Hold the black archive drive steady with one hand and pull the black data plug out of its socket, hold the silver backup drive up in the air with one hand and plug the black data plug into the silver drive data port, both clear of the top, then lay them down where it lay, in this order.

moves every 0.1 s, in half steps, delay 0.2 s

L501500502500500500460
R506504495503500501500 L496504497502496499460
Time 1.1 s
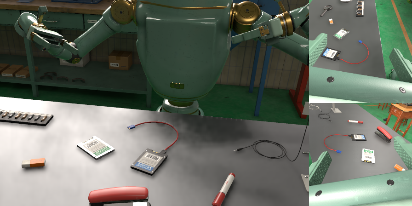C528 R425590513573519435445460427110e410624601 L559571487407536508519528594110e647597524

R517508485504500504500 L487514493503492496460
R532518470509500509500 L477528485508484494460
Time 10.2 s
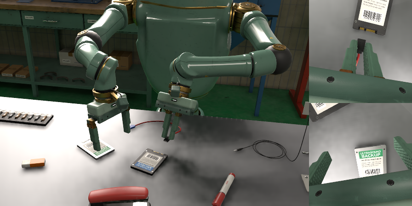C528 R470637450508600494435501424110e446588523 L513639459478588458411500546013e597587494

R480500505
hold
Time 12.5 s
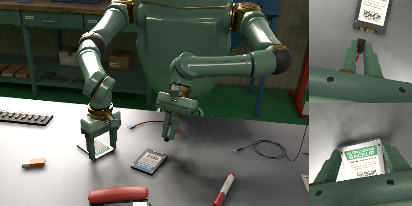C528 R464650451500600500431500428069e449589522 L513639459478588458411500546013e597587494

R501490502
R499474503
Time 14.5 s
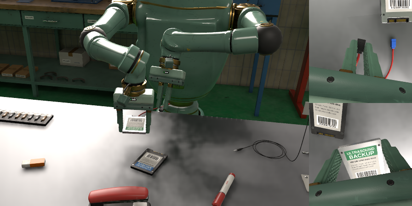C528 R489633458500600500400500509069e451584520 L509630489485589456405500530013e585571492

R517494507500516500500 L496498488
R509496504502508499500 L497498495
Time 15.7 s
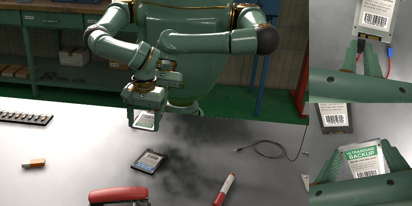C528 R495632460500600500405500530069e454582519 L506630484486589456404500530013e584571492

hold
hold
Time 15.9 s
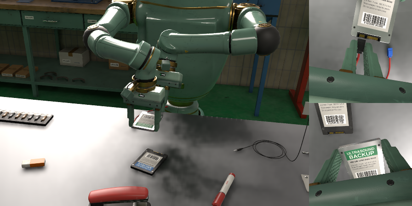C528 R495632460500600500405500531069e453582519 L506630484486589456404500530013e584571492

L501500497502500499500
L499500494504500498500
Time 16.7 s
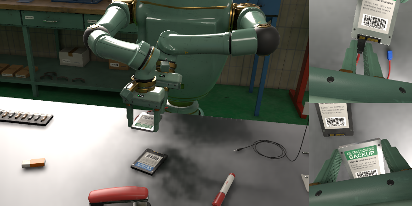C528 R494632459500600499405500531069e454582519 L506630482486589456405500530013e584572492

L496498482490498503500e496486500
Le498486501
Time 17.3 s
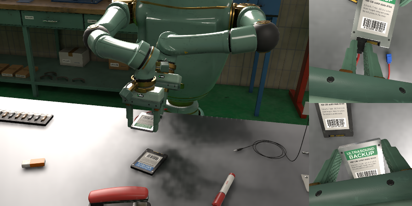C528 R494631459500600498405500531069e454582519 L505630480486587454405500530013e583569493

hold
L500500500500500500500
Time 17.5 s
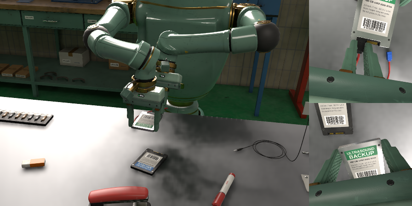C528 R495632460500600500405500531069e454582519 L506630482486589456404499530013e584569493

L499500498498500501500
hold
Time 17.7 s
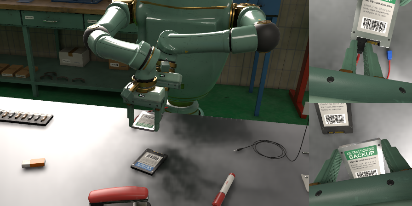C528 R495632460500600500405500530069e454582519 L506630482486589457404500529013e584569493

hold
L500498500500500500513
hold
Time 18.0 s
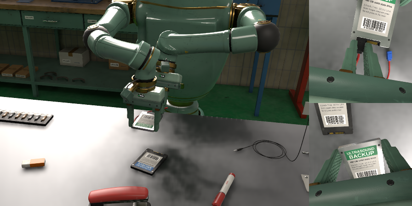C528 R495632460500600500405500531069e453582519 L506630482486589456404499529013e584569493

hold
hold
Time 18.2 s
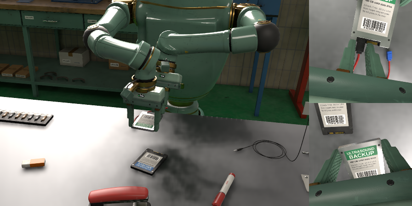C528 R495632460500600500405500530069e453582519 L506630482486589456404499529026e584569493

L501498502
L502498504
L503490510
L506478517
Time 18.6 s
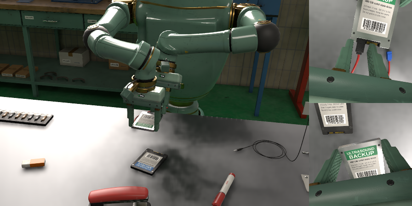C528 R495632460500600500405500530069e453582519 L506630481486589456404499529026e584569493

R496500500500496500500 L520468521
R490502498500490500500 L538462523
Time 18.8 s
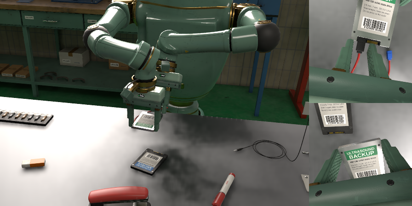C528 R495632460500600500405500530069e453582519 L506630482486589456404499530026e584569493

R483504497500482500500 L559460515
R475508495500472500500 L579464505
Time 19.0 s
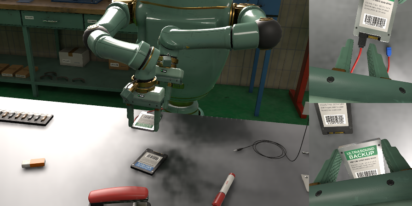C528 R494632460500600500404500529069e453582519 L508626485486589456404499529026e586566493

R469510491500466500500 L591468499
R466512490500464500500 L595468497
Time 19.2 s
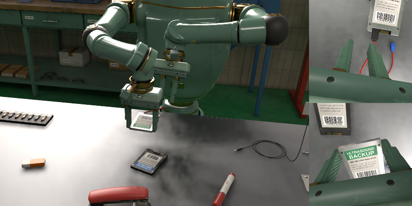C528 R492632459500600500403500523069e452582520 L514622486486589456404499530026e592563493

R467512492500464500500 L589470498
R467510492500466500500 L573476499499500498500
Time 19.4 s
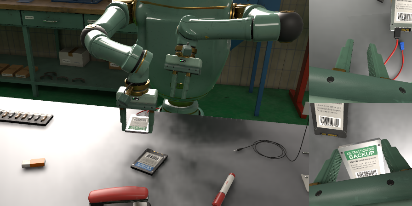C528 R489634458500600500400500510069e451582520 L524618486486589456405499530026e602561494

R466510490500466500500 L551484499
R466510490500464500500 L527492500
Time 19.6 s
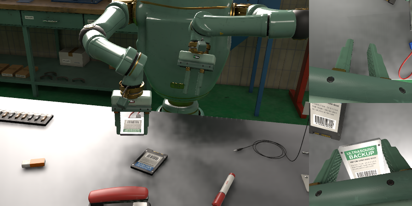C528 R485635457500600500400500496069e450582520 L534615486485589456405499530026e613560497

R465512493500464500500
R464512491500464500500
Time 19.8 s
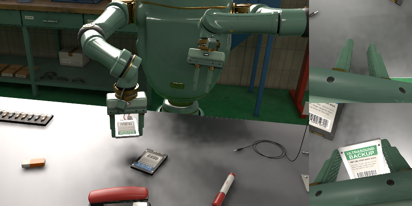C528 R481637456500600500402500482069e449582521 L540613486486589456405499530026e619559500

R467510492502466499500
R466510490500464500500
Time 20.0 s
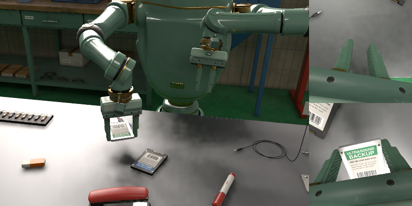C528 R478638455500600500404500472069e447582521 L541613486486589456405500530026e621559501

R466510490500464500500
R467510492500466500500
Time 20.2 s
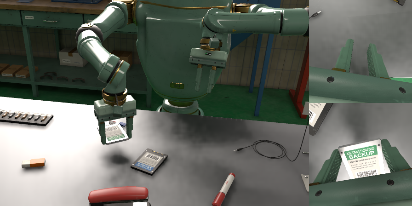C528 R473640454500600501410501456069e447582521 L541613486486589456405500530026e620559501

R471514492500468500500
R477522494500474500500
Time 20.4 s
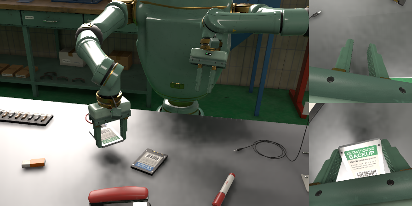C528 R471641453500600501416501446069e447582521 L541613486486589456405500530026e620559500

R487526496500484500500
R495528498
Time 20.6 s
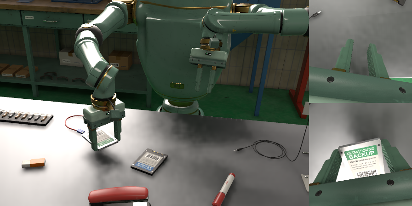C528 R466643452500600501425501433069e447582521 L541613486486589456405500530026e620559500

R498522501498498501500
R499512503
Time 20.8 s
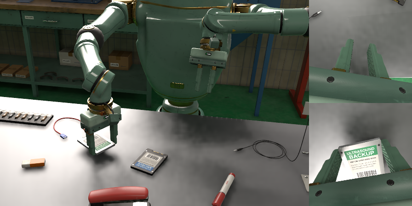C528 R465646451500600501430501428069e448584521 L541613486486589456405500530026e620559500

R498506501
hold
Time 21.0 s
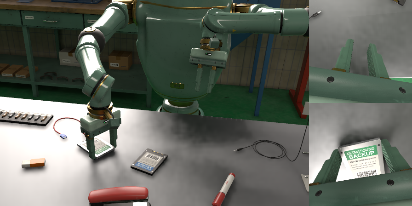C528 R464649451500600501431501428069e448585521 L541613486486589456405500530026e620559500

R501500502
hold
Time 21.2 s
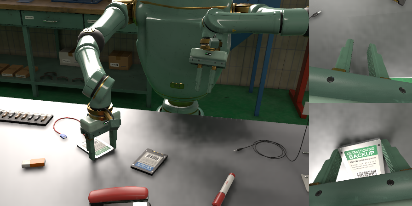C528 R464649451500600500431500428069e448586521 L541613486486589456405500530026e620559500

hold
R501500502502500499521
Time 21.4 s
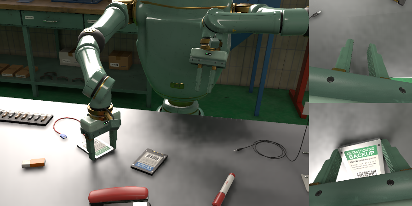C528 R464649451500600500431500428069e448586521 L541613486486589456405500530026e620559500

hold
hold
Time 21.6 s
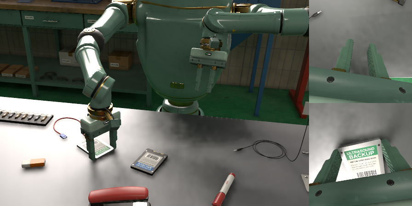C528 R464649451500600500431500428069e448586521 L541613486486589456405500530026e620559500

L500498500
hold
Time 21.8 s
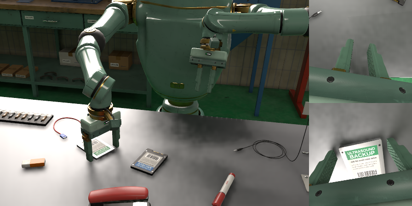C528 R464649451500600501431501428088e449586521 L541613486486589456405500530026e620559500

hold
R500488500
R498470501
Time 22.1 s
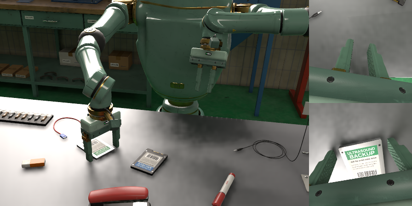C528 R464649451500600501431501428090e449586521 L541613486486589456405500530026e620559501

R500450504
R500432509
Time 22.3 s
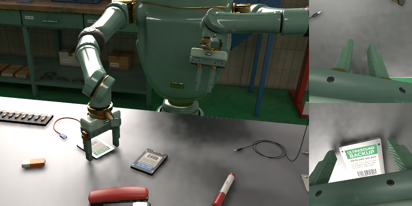C528 R464648451500600501431501428090e449585521 L541613486486589456405500530026e620559501

R500420518
R500416531e453462514
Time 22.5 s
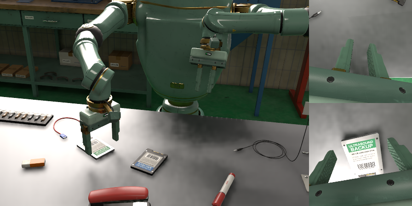C528 R464643452500600501431501428090e447582521 L541613486486589456405500530026e620559500

R501426533
R499446525
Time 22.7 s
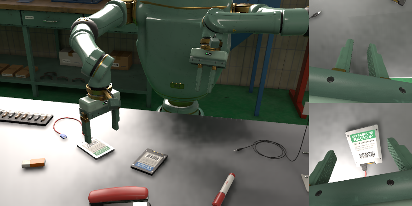C528 R464635453500600501431500428090e443578522 L541613486486589456405500530026e620559501

R501466515
R502486508
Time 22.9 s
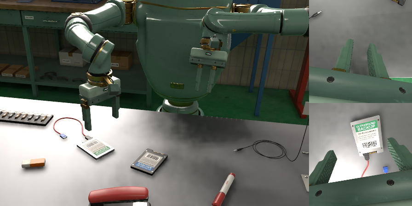C528 R464626457500600500431500428090e438574524 L541613486486589456405500530026e620559500

hold
hold
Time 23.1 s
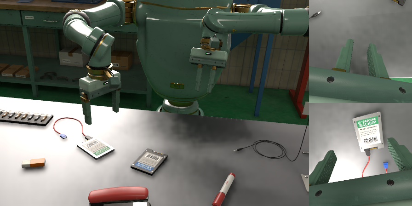C528 R464622459500600500431500428090e436572525 L541613486486589456405500530026e620559500

hold
hold
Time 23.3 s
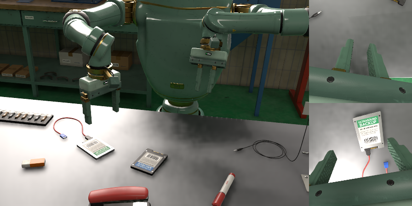C528 R464622459500600501431501428090e436572525 L541613486486589456405500530026e620559500

hold
hold
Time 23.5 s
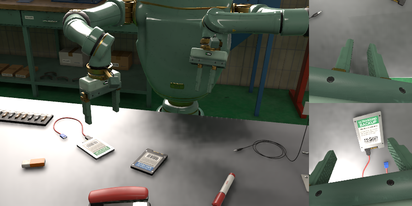C528 R464622459500600501431501428090e436572525 L541613486486589456405500530026e620559500

hold
hold
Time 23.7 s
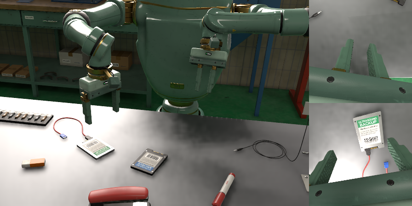C528 R464622459500600501431501428090e436572525 L541613486486589456405500530026e620559500

hold
hold
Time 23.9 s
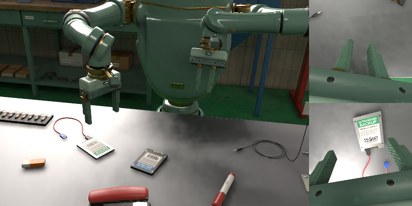C528 R464622459500600501431501428090e436572525 L541613486486589456405500530026e620559500

done
